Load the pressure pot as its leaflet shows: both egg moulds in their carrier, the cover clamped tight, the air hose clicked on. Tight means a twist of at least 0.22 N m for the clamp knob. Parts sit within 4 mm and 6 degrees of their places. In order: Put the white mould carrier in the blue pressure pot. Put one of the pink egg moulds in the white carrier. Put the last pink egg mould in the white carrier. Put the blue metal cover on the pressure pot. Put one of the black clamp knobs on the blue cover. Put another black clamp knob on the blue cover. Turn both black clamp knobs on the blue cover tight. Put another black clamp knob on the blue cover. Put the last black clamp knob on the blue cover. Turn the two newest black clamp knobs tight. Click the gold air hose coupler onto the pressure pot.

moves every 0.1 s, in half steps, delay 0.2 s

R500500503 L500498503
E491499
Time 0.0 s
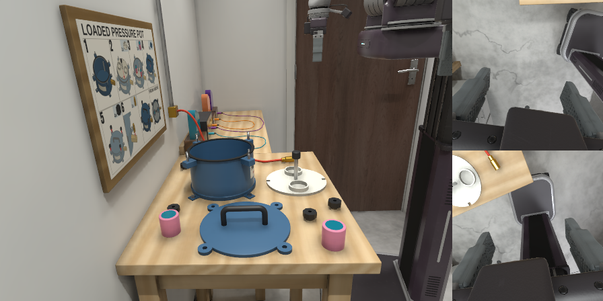C520 R579518515501600500528500596094e612402531 L594520370500600501527499596094e606407411

E467496
R502498501 E434492
E401489
E377486
E367485
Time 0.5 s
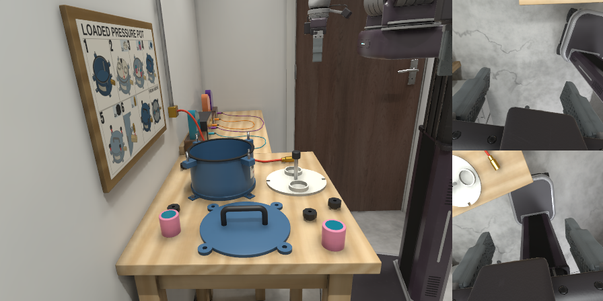C520 R579518515501600500528499596094e612402531 L593520370500600501527499596094e606407411

E374485
E395488
E429492
hold
hold
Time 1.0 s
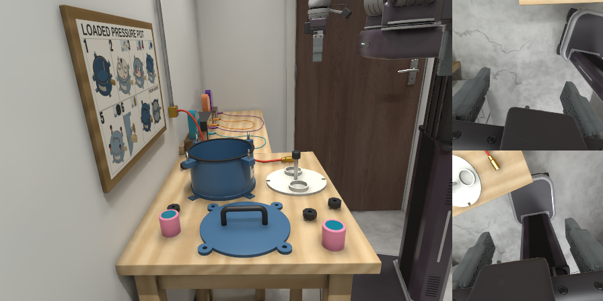C520 R579518515501600500528499596094e612402531 L593520370500600501527499596094e606407411

hold
hold
hold
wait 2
B501503502
B502512506
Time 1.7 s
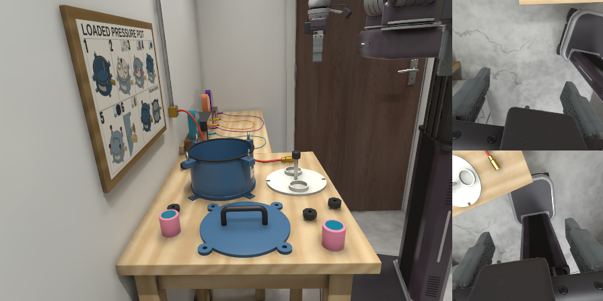C520 R579518515501600500528499596094e612402531 L593520370500600501527499596094e606407411

B504523513
B506534519
B508543524
B509550527
B509554530
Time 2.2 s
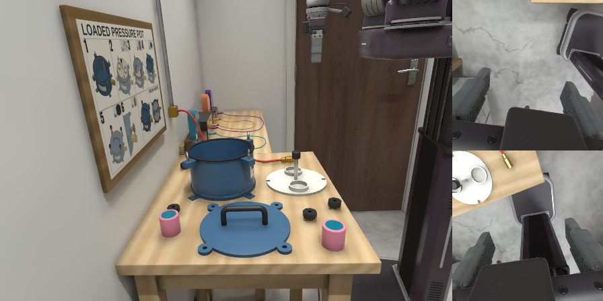C520 R572518499500600500523500597094e604402516 L595519355500600501522499598094e604407396

B509557531
B509556531
B509553529
B508547526
B507539522
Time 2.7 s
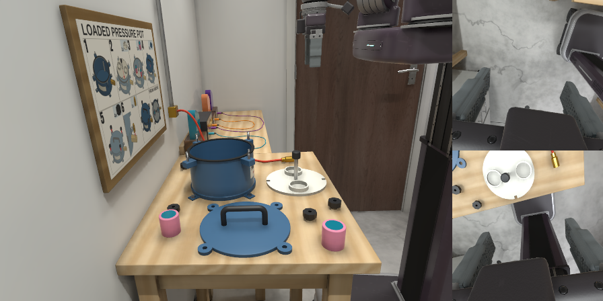C520 R559518459501600501511499599094e590402483 L599520319500600501510499600094e604407365

B505529517
B503518510
B503508504
B511502500
B525501499
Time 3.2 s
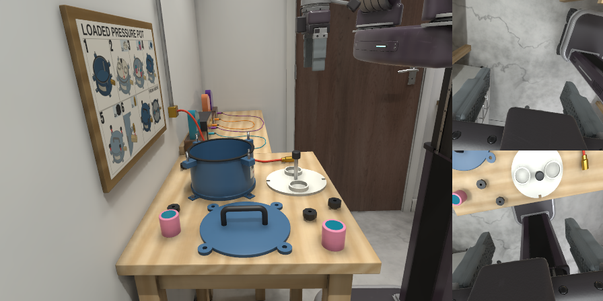C520 R555518445500600501506499600094e584402468 L602520307500600501506499600094e605407351

L492500500 B536501500
B538502500
B530502500
B515501500
hold
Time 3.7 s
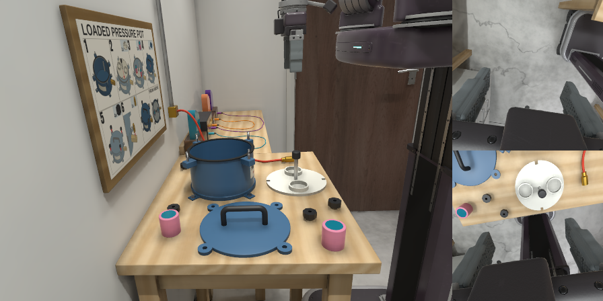C520 R535519445502600501506499600094e568402468 L582520307501600501506499600094e588407350

hold
hold
hold
hold
hold
